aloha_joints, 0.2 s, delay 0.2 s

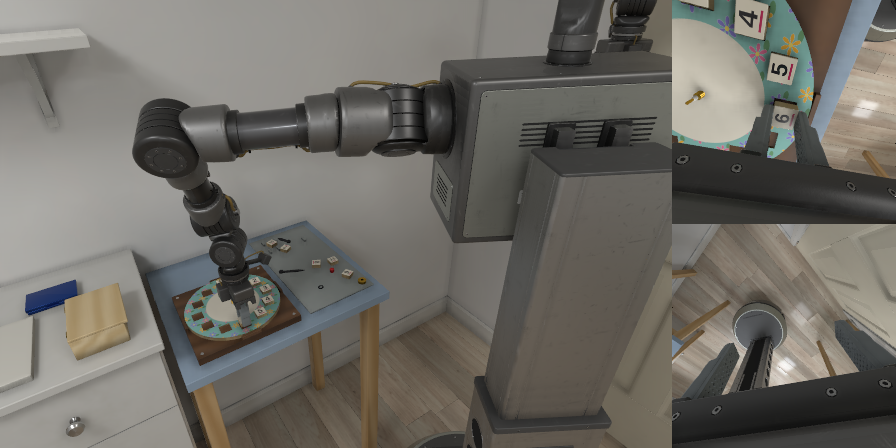R joints -31 139 43 113 -72 37 150, 453 -358 487, 0 0 -100, 0 -100 0, 110. L joints 59 98 -122 107 -28 -11 -149, 150 609 55, 0 0 -100, -88 -48 0, 25. Torso joints 912. Camera -621 376 755, 86 -1 -50, -3 -100 -4
[1.028, 1.702, -2.121, 1.873, -0.492, -0.195, -2.608, 0.23, -0.533, 2.433, 0.746, 1.967, -1.256, 0.651, 2.613, 1.00, 0.912]

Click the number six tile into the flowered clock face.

[1.014, 1.675, -2.142, 1.849, -0.453, -0.192, -2.604, 0.00, -0.533, 2.434, 0.746, 1.967, -1.256, 0.651, 2.613, 1.00, 0.912]
